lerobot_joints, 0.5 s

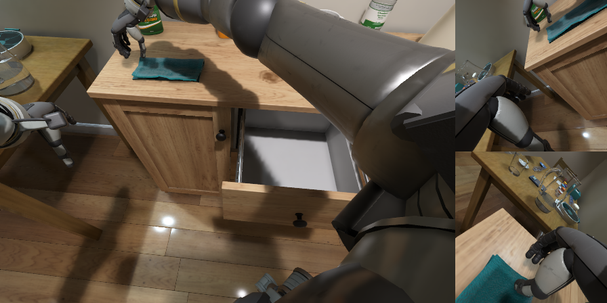R joints 114 22 -67 35 93 -63 -42, 896 -189 854, 0 0 -100, 68 73 0, 34, tips 13 16 104, 17 62 105, 3 62 106, -11 63 102, -23 64 91. L joints 86 29 -51 118 35 -92 44, 677 40 870, 4 -1 -100, -95 30 -4, 81, tips 13 10 103, 18 -89 104, 3 -89 105, -11 -90 102, -24 -88 86. Torso joints 113. Camera 306 -45 1184, 43 -35 -83, -63 -77 0
{"right_j1.pos": 113.7, "right_j2.pos": 22.5, "right_j3.pos": -67.1, "right_j4.pos": 35.2, "right_j5.pos": 92.8, "right_j6.pos": -63.1, "right_j7.pos": -42.0, "right_grip.pos": 42, "right_thumb_x.pos": 12.8, "right_thumb_y.pos": 16.2, "right_thumb_z.pos": 104.4, "right_index_x.pos": 17.4, "right_index_y.pos": 62.3, "right_index_z.pos": 105.4, "right_middle_x.pos": 3.1, "right_middle_y.pos": 62.4, "right_middle_z.pos": 105.6, "right_ring_x.pos": -10.7, "right_ring_y.pos": 62.6, "right_ring_z.pos": 101.8, "right_little_x.pos": -23.4, "right_little_y.pos": 64.2, "right_little_z.pos": 91.5, "left_j1.pos": 86.0, "left_j2.pos": 28.6, "left_j3.pos": -50.9, "left_j4.pos": 117.8, "left_j5.pos": 34.6, "left_j6.pos": -92.3, "left_j7.pos": 44.4, "left_grip.pos": 100, "left_thumb_x.pos": 12.6, "left_thumb_y.pos": 10.3, "left_thumb_z.pos": 103.3, "left_index_x.pos": 17.7, "left_index_y.pos": -89.0, "left_index_z.pos": 104.3, "left_middle_x.pos": 3.4, "left_middle_y.pos": -89.5, "left_middle_z.pos": 105.3, "left_ring_x.pos": -10.6, "left_ring_y.pos": -90.1, "left_ring_z.pos": 102.1, "left_little_x.pos": -23.6, "left_little_y.pos": -87.9, "left_little_z.pos": 85.7, "t1.pos": 112.6}

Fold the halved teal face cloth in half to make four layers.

{"right_j1.pos": 111.5, "right_j2.pos": 22.8, "right_j3.pos": -66.6, "right_j4.pos": 35.5, "right_j5.pos": 92.5, "right_j6.pos": -61.5, "right_j7.pos": -42.9, "right_grip.pos": 42, "right_thumb_x.pos": 12.5, "right_thumb_y.pos": 16.0, "right_thumb_z.pos": 104.7, "right_index_x.pos": 17.6, "right_index_y.pos": 62.5, "right_index_z.pos": 105.1, "right_middle_x.pos": 3.2, "right_middle_y.pos": 62.9, "right_middle_z.pos": 105.6, "right_ring_x.pos": -10.6, "right_ring_y.pos": 62.7, "right_ring_z.pos": 101.8, "right_little_x.pos": -23.4, "right_little_y.pos": 64.3, "right_little_z.pos": 91.5, "left_j1.pos": 86.0, "left_j2.pos": 28.7, "left_j3.pos": -50.9, "left_j4.pos": 117.8, "left_j5.pos": 34.6, "left_j6.pos": -92.3, "left_j7.pos": 44.4, "left_grip.pos": 100, "left_thumb_x.pos": 12.6, "left_thumb_y.pos": 10.3, "left_thumb_z.pos": 103.3, "left_index_x.pos": 17.7, "left_index_y.pos": -89.0, "left_index_z.pos": 104.3, "left_middle_x.pos": 3.4, "left_middle_y.pos": -89.5, "left_middle_z.pos": 105.3, "left_ring_x.pos": -10.6, "left_ring_y.pos": -90.1, "left_ring_z.pos": 102.1, "left_little_x.pos": -23.6, "left_little_y.pos": -87.9, "left_little_z.pos": 85.7, "t1.pos": 112.6}
